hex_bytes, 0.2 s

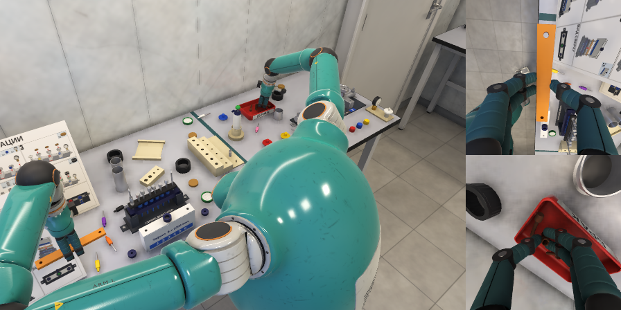R 178 892 1341, -6 95 31, -24 29 -93, 2, tips 0 -11 146, 12 8 147, -12 9 147. L -355 730 456, 0 100 -1, -60 0 80, 16, tips 0 17 145, 12 -16 146, -12 -16 146. Base. Camera 924, 3 67 74, 100 -4 0

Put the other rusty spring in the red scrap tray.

800800800800800800F458007D680680083480180083D80A800800800800800800FCD800800800800800800800800800800800800
